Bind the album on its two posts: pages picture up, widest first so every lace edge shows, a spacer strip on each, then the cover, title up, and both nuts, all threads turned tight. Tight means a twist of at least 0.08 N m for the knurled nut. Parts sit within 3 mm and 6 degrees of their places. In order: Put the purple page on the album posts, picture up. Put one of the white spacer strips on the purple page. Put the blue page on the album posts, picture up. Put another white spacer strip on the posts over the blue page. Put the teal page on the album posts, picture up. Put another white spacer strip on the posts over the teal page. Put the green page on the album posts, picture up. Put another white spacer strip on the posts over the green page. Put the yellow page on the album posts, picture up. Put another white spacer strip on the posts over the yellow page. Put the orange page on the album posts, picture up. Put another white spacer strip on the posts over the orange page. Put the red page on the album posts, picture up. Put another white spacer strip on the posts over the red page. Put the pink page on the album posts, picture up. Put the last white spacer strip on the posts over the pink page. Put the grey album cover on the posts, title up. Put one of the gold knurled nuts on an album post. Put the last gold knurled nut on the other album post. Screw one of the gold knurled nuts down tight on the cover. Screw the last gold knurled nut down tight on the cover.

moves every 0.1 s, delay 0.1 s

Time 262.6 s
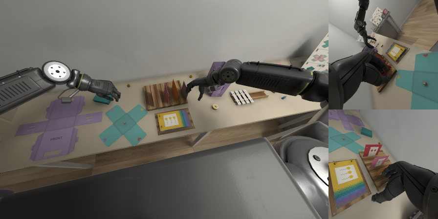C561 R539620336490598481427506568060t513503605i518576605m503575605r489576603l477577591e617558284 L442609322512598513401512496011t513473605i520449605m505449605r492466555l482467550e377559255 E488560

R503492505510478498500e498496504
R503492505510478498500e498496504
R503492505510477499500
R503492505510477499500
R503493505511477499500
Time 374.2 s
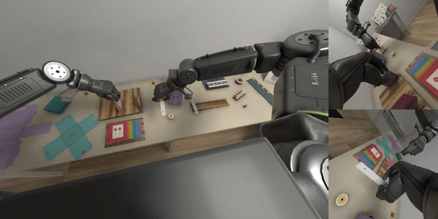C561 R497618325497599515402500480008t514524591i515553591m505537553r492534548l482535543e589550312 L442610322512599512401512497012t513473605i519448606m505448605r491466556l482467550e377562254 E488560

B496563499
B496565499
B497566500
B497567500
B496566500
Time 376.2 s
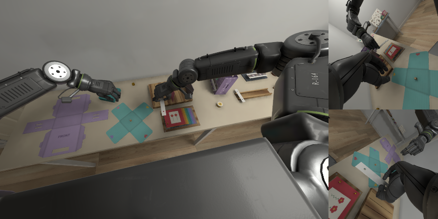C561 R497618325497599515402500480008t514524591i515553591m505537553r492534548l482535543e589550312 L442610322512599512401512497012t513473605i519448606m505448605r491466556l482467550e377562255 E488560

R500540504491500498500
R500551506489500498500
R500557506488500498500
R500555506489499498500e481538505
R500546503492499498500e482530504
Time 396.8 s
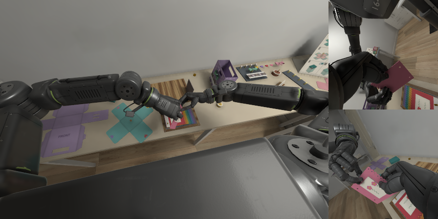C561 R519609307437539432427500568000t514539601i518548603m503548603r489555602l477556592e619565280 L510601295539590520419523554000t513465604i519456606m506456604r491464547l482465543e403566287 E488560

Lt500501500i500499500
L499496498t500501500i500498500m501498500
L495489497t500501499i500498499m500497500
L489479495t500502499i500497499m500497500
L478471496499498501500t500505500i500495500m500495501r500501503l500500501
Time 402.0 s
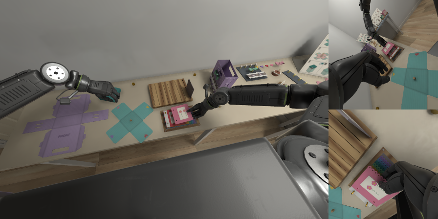C561 R535644324410542486540590519000t514539601i518548604m503548602r489555602l477556592e615563287 L441610321511598513401512496012t512473604i520449606m505448605r491466555l482468550e376562253 E488560

R493498497500501498500
R486497496500502496500
R481496494500502495500
R479496494500502494500e488498517
R481497495
R482498495 L500499499
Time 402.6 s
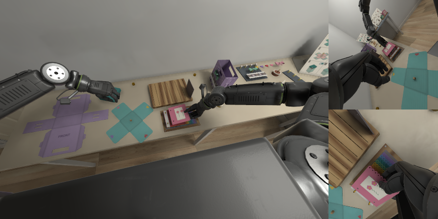C561 R530644323412547488545588518000t514539601i518548604m503548602r489555602l477556592e613563291 L442610321511598513401512496012t512473604i520449606m505448605r491466555l482468550e376563253 E488560

R485500496
R487501496
R490502497
R494503498
R497504498
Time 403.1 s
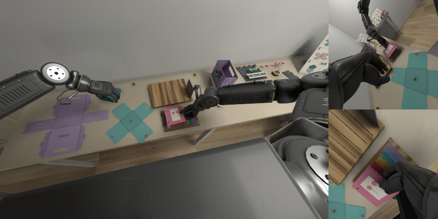C561 R524644321413549489546587518000t514539601i518548604m503548602r489555602l477556592e609564295 L442610321511598513401512496012t512473604i520449606m505448605r491466555l482468550e376563253 E488560

R500504499
R501503499
R502502499
R501502498
R500501498
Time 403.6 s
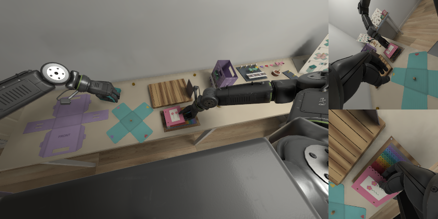C561 R523646321413549489546587518000t514539601i518548604m503548602r489555602l477556592e608565296 L442610321512598513401512496012t512473604i520449606m505448605r491466555l482468550e376563253 E488560

R498501498
R497501499
R498501501
R500501501
R502501500
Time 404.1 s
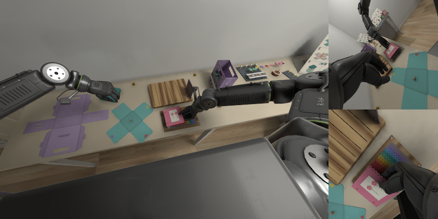C561 R523647321413549489546587518000t514539601i518548604m503548602r489555602l477556592e608565296 L442610321512598513401512496012t512473604i520449606m505448605r491466555l482468550e376563253 E488560

hold
R502501498
R500501499
hold
R500500499
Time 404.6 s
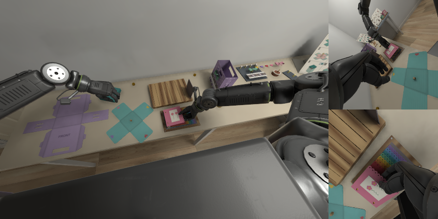C561 R523647321413549489546587518000t514539601i518548604m503548602r489555602l477556592e608565296 L442610321512598513401512496012t512473604i520449606m505448605r491466555l482468550e377563253 E488560

hold
hold
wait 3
R500499499501500498500t500507497i500496499m500497499 L501507505498497499500
R500499499501500496500t500501500i500499500m500499500 L503515510495494499500
R500498499501500493500t500499500i500501500m500501500r500501500l500501500 L505524517493490498500
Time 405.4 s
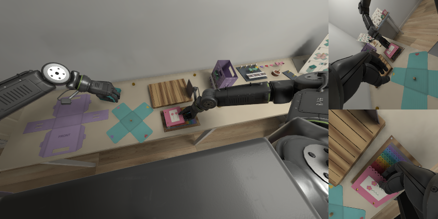C561 R523647321414549489547586518000t514539601i519549604m503548603r489555602l477556592e608565296 L442611322512599512401513495012t512473604i520449606m505448605r491466555l482468550e377563254 E488560

R500498499501500492500t500499500i500502500m500502500r500502500l500502500 L506528520492488498500
R500496499501500491500t500498500i500502500m500503500r500503500l500503500 L505527519493489498500
R501494499501500490500t500498500i500503500m500503500r500504500l500504500 L504521514494491498500
R504492500502500489500t499487502i500509501m500510501r500508500l500508500 L503513508
R507491500502500488500t499479503i500516501m500514502r500513500l500512500e494491508
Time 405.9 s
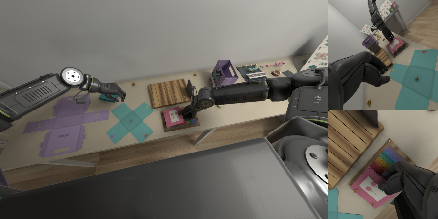C561 R523646321420560489557580519004t514535601i519552604m503551603r489559602l477560592e606565298 L444621329514599503403514479012t512473604i520449606m505448605r491466555l482468550e380568260 E488560

R511489501502500487500t499474503i499520501m500517502r500515500l501513500
R513486500502500488500t499477501i499518500m500517501r500514500l501512499
R513479501i499510500r500508500l501506499
R511474501501499495500r500502500l500503499
R508474502502494498500t500497500m501503500
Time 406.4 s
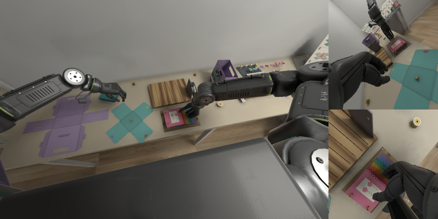C561 R528641322430571491569570521057t513505604i518575605m503574605r489577602l478576591e606560300 L444622329514599503404514478012t512473604i520449606m505448605r491466555l482468550e381568261 E488560

R507479503503487498500
R506485505505481499500t500499500
R506489507506478499500
R506491507506477499500
R507492507507476499500e503492497
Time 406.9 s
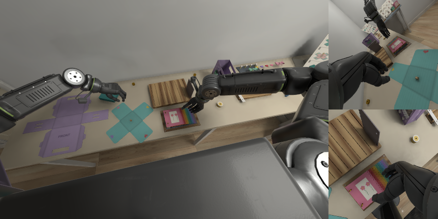C561 R531633324435574481564566539060t512503604i518576606m504576605r489576602l477578591e609557296 L444622329514599503404514478012t512473604i520449606m505448605r491466555l482468550e381568261 E488560

R506492507507476499500e502494497
R506492506507476499500e503494497
R506492506507476499500
R506492506507476500500
R506492507507476500500
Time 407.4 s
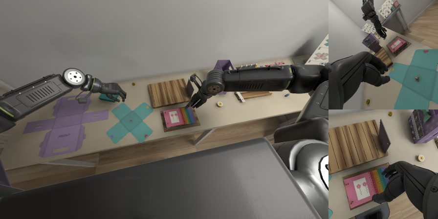C561 R534630326445577468547560564060t512503604i518576606m504576605r489576602l477578591e610554295 L444622329514599503404514478012t512473604i520449606m505448605r491466555l482468550e381568261 E488560

R506492507508476500500
R506492507508476500500
R506492507508476501500
R506492506508476501500
R506492506508476501500
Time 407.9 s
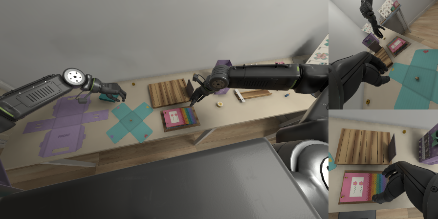C561 R537627329458581459521553582060t512503604i518576606m504576605r489576602l477578591e612554292 L444622329514599503403514478012t512473604i520449606m505448605r491466555l482468550e381568261 E488560

R505492506508476501500
R505492506508476501500
R505493506508476501500e502495496
R505493506509477502500
R505493506509477502500
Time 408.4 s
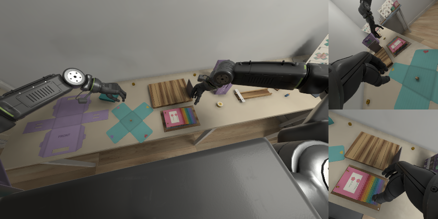C561 R540625332471585456490543590060t512503604i518576606m504576605r489576602l477578591e614553290 L444622329514599503403514478012t512473604i520449606m505448605r491466555l482468550e381568261 E488560

R506492505509477502500
R506492506509477502500
R506492505510477502500
R505493505510477501500
R505493505510477501500
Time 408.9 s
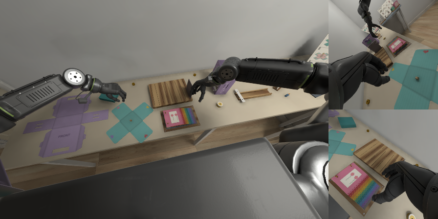C561 R542622335482590460459530586060t512503604i518576606m504576605r489576602l477578591e615553287 L444622329514599503403514478012t512473604i520449606m505448605r491466555l482468550e381568261 E488560

R505493505510477501500
R506493505510477502500
R506492505511477502500
R506492505511477502500
R505492505511477502500
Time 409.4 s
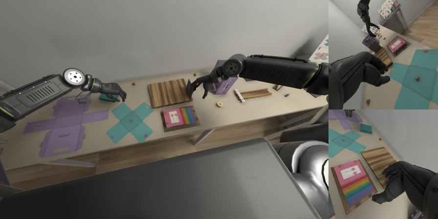C561 R545619338492595470433518572060t512503604i518576606m504576605r489576602l477578591e617553286 L444622329514599503403514478012t512473604i520449606m505448605r491466555l482468550e381568261 E488560

R505493505511477501500
R505493504511477501500
R506493504511477501500
R506493504512478501500
R506493504512478501500
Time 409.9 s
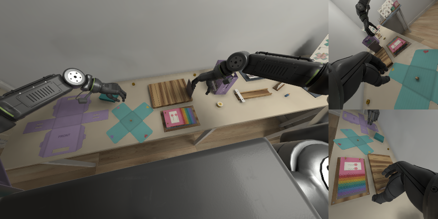C561 R547617341498599483412507548060t512503604i518576606m504576605r489576602l477578591e617554285 L444622329514599503403514478012t512473604i520449606m505448605r491466555l482468550e381568261 E488560

R506493504512478501500
R506494504512478501500e499497502 Le501500502
R506494504512478501500
R506493504512478500500
R506493504512478500500
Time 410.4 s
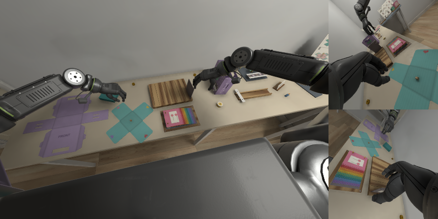C561 R550614343499600500402499519060t512503604i518576606m504576605r489576602l477578591e617553284 L444622329514599503403514478012t512473604i520449606m505448605r491466555l482468550e381568261 E488560

R506493504512478500500
R506494504512479500500
R505494503511481500500
R504495502509485499500
R503496501506489499500
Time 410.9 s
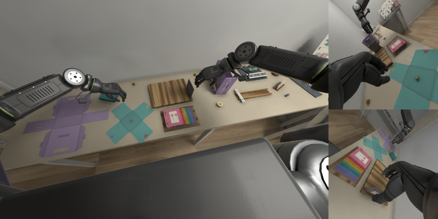C561 R552612346497599516401499489060t512503604i518576606m504576605r489576602l477578591e617554284 L444622329514599503403514478012t512473604i520449606m505448605r491466555l482468550e381568261 E488560

hold
R501499500502497500500
hold
hold
hold
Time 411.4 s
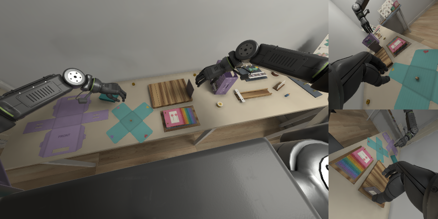C561 R553611347496598520402500481060t512503604i518576606m504576605r489576602l477578591e617554284 L444622329514599503403514478012t512473604i520449606m505448605r491466555l482468550e381568261 E488560

hold
Rt500498500i499502500m500495499r500499500
Rt500494500i498507500m500479492r500486497l500494502
Rt500490500i496511499m501467477r501466483l503473499
Rt500489499i496511498m501468464r502460463l506456482
Rt500492499m503481470r502473459l505462462
Rm502494481r501490470l502483460
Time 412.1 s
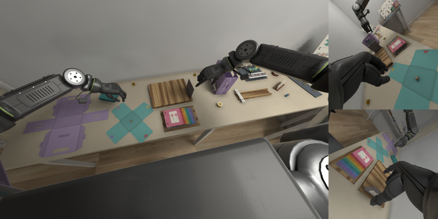C561 R553611347496598520402500481058t512496604i515585605m502548590r490552593l479560593e617554284 L444622329514599503403514478012t512473604i520449606m505448605r491466555l482468550e381568261 E488560

Rm500498492l500498477
Rm500500495r500500496
Rl501500498 B500499500
B500495500
B501486500
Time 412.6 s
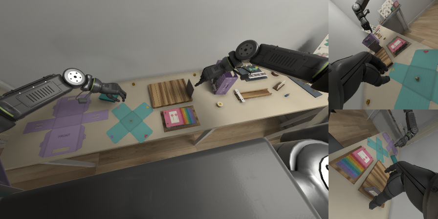C561 R553611347496598520402500481061t512490603i513589604m505537563r491534556l482532552e617554284 L444622329514599503403514478012t512473604i520449606m505448605r491466555l482468550e381568261 E488560

Rl500500499 B502475500
B503464500
B504456500
B505449501
B505443501
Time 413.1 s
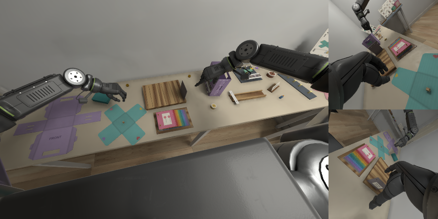C561 R554611347496598520402500481061t512490603i513589604m505537562r491534556l482532550e618554284 L444622330514599503404514478012t512473604i520449606m505448605r491466555l482468550e382568262 E488560

B505439501
B505436500
B505436500
B505437500
B505440501
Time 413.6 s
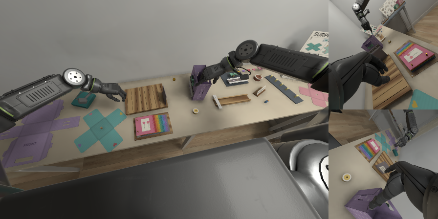C561 R553611347496598520402500481061t512490603i513589604m505537562r491534556l482532550e617554284 L444622329514599503403514478012t512473604i520449606m505448605r491466555l482468550e381568261 E488560

B505444501
B504451500
B503458500
B503467500
B502477500
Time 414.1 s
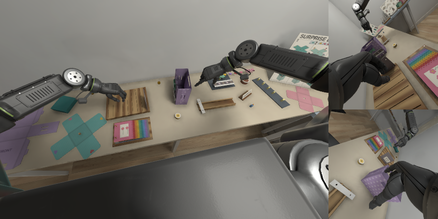C561 R552612346496598520402499481061t512490603i513589604m505537562r491534556l482532550e616554284 L443622329514599503403514478012t512473604i520449606m505448605r491466555l482468550e380568260 E488560

B501488500
hold
hold
hold
hold
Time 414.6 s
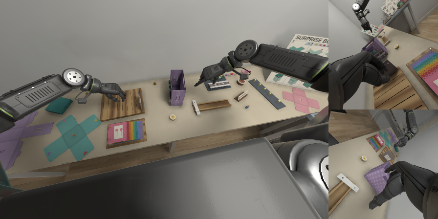C561 R552611346496598520402500481061t512490603i513589604m505537562r491534556l482532550e617554284 L443622329514599503404514478012t512473604i520449606m505448605r491466555l482468550e381568261 E488560

hold
R501500499
hold
hold
R498505499500502498500t500502501i500492502 L508497504
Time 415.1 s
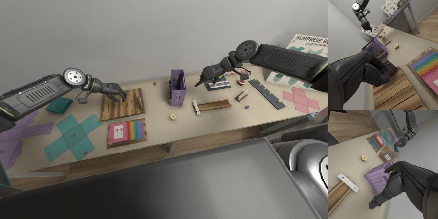C561 R553611346496598520402500481061t512490603i513589604m505537562r491534556l482532550e617554284 L444622329514599503403514478012t512473604i520449606m505448605r491466555l482468550e381568261 E488560

R498513500499505495500t500507501i500487495 L519495510
R497525502497508491500t501510498i500484490 L532491519
R497535504496510489500t500512494i500488487 L541490524
R496546505494509490500i500491491 L543498525
R495554505492506494500i501490496 L539509522e527505532
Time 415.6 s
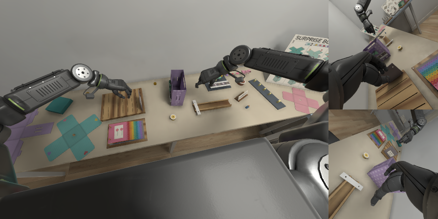C561 R552618347505598517401507489043t512499602i513571595m505537562r491534556l482532550e615554288 L452620335514599503403514478012t512473604i520449606m505448605r491466555l482468550e385569268 E488560

R496557505491500500500t501499493i501490499 L526517515501499500500
R497555505490494505500t500501488i501495500 L514520507
R498548504491491508500t500508491i501495500e475526525 L504515501
R498539503492491509500t500510493
R498531501495494506500t501509497
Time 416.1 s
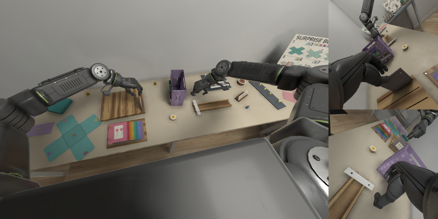C561 R551641349506600504401506487028t513508594i514560592m505537562r491534556l482532550e607562297 L463625341514599503404514477012t512473604i520449606m505448605r491466555l482468550e393571276 E488560

R499524500t501507499
R499515499500499501500t501503499
Rt500502499
Rt500503500
R500500499t499500500i500499500l500501500
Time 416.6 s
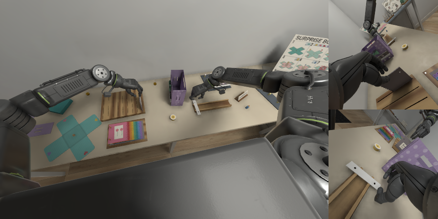C561 R551651350500600500402500481017t514518590i515558592m505537562r491534556l482532550e602568301 L463626341514599503404514477012t512473604i520449606m505448605r491466555l482468550e393572276 E488560

Rt500503499i500496498m500500499r500500499l500501499
Rt500501500i500499500m500499500
Rt501504499i501497499m500500499
Rt501501501i500502501m500500501
Rl500500501
hold
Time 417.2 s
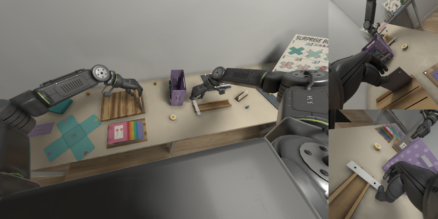C561 R551651350500600500402500481012t514522590i515556591m505537562r491534555l482533549e602568301 L463626341514599503404514477012t512473604i520449606m505448605r491466555l482468550e393572276 E488560

hold
R502505491 L502507503500501500500
R504510484 L503513507
R504514482 L503518507
R503514486 L502517504
R501514492
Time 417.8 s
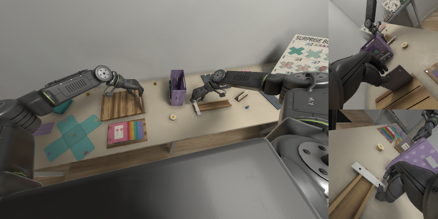C561 R552654346500600500402500481013t515522591i515557592m505537563r491534555l482533550e604569299 L464630343514599503403514478012t512473604i520449606m505448605r491466555l482468550e395574278 E488560

R500512496 L500505499
R499508498
hold
hold
hold
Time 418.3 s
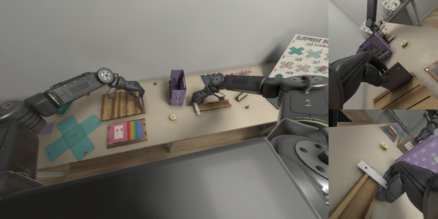C561 R552658345500600500402500481013t515522591i515557591m505537563r491534555l482533550e604571299 L464633343514599503403514478012t512473604i520449606m505448605r491466555l482468550e396576278 E488560

hold
Rt500505500i500496501 Lt500495500i500506500m500505500
R500501499
Ri500495501 Lt500495500i500507500m500505500
Ri500495500 Lt500495500i500506499m500505500
Rt500499499i500498499 L500500499t500496500m500505500
Rt501502498i501496498m500500498r500500499l501500498 Lt500498499m500501499
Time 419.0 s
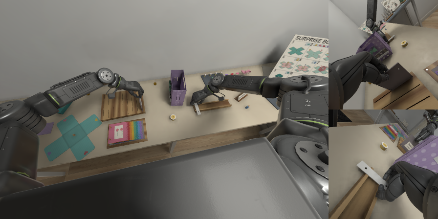C561 R552658345500600500402500481008t514525591i515554592m505537563r491534555l482533550e604571299 L464633343514599503403514478001t513468605i520455606m505454606r491466555l482468550e396576278 E488560

Rm500500497r500500498 Lt501492497i499505498m500502498r500500499l501499499
Rt501504499r500500497 Lt502486494i498507497m500504496r500500497l501500498
Rt500505499i500495499m500500497l500500498 Lt502485494i498508497m500505497
Li497509497m500506497l501500498
Rt501506498i501494498m500500497r500500498l500500498 Lr500500498l501500498
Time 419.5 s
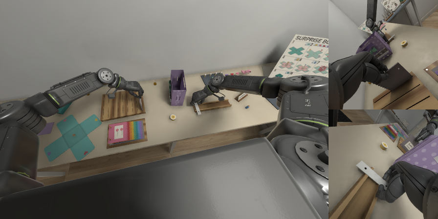C561 R552658345500600500402500481008t515524590i515553591m505537560r491534553l482533548e604571299 L464633343514599503403514478000t513466604i520456606m505455604r491466553l482467548e396576278 E488560

Rt501508497i501493497r500500498 Lr500500498
Li498509496r500500498l500500498
Rt501509497i501492497m500500497r500501498l501501498
Lr500500498l500500498
hold
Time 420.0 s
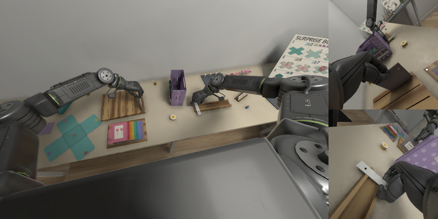C561 R552658345500600500402500481008t514524590i515553591m505537555r492534550l482534545e604571299 L464633343514599503403514478000t513466604i520457606m506456605r492466551l482467545e396576278 E488560

R500500499m500501498r500501498l500500498 L500498499
R500495499 L500493499m499505498r500499498l500499499
R500489499 L500486499
R499479499 L500478499
R499470499e508484496 L499470499
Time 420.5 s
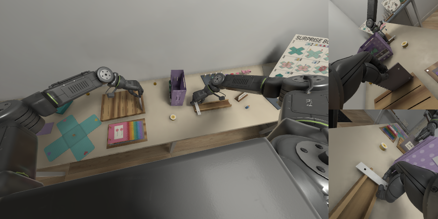C561 R552656344500600500402500481008t514525591i515553592m505538553r492535548l482534543e604571298 L464630343514599503403514478000t513466604i520456606m506456605r492465548l482466544e396575278 E488560

R497458498502500501500e511478494 L499459499e495479502
R495448497 L499450499e494473502
R490441496503499501500 L500441498
R486438495t501509496r500501499l500501500 L498438496500501500500
R479438494503500500500 L490444487503505500500
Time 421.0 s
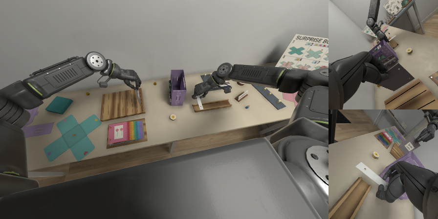C561 R550637344499600503402500481008t514525591i515553592m505538553r492535548l482534543e609562295 L464612343514599504403514478000t513466604i520457606m506456605r492465548l482466544e393566278 E488560

R472439492503500501500 L481455476506510499500
R464444490503500501500e500482502 L471469463510514499500
R457449488503500501500e494482507 L465481455512517499500
R450457486503500501500e487482515 L461490451513519499500
R444466485503499501500e483487520 L459496449513520499500
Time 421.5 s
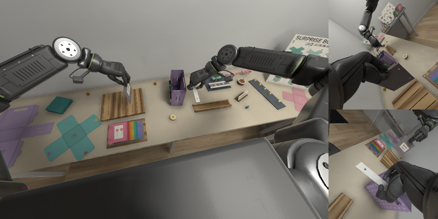C561 R537614341499600507402500481008t515525591i515553592m505538553r492536547l482535543e611554293 L455596332515598513401516495000t513466604i520457606m506456605r492465548l482466544e384560269 E488560

R440478484503499501500e477490525 L459500449513520498500
R438489484503500501500e469491530 L459503449513520498500
R438504484503500501500e466493531 L460506448513520498500
R441517484503500501500 L460508448514520499500
R451529487503500502500 L460508449514520499500
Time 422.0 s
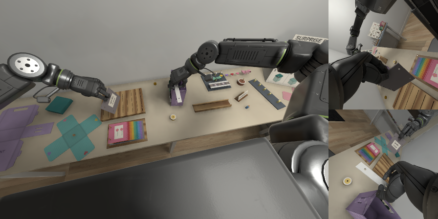C561 R512608336498599512402501481008t515525591i515553592m505538553r492536547l482535543e602549304 L438596312523594526405516526000t513466604i520457606m506455605r492465548l482466544e374561246 E488560

R464536489503500502500 L460508450513520499500
R478535493 L463507453512519499500
R489530496502500501500 L468506457511517499500
R496519498 L475504466509514499500
L481502475506510500500
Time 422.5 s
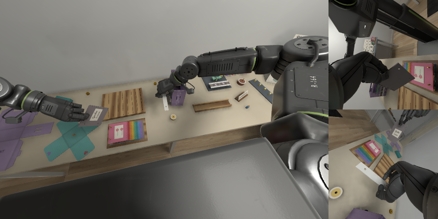C561 R500621333497599515402500481008t515525591i515553592m505538553r492536547l482535543e591553312 L423599293533587536415510552000t513466604i520457606m506455605r492465548l482466544e371557223 E488560

R501503499 L489501485504506500500
L495501492
hold
hold
hold
hold
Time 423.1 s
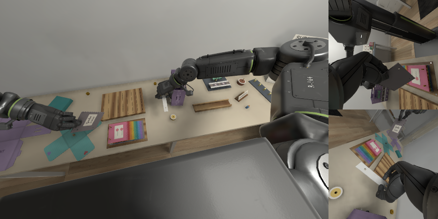C561 R500622333497599515402500481008t515525591i515553592m505538553r492536547l482535543e590554312 L419599289535586538419508558000t513466604i520457606m506455605r492465548l482466544e371555216 E488560

B499505500
B498514500
B496524500
B495533500
Lt503486494i498508497m499506497r500499499l500499499 B494542500
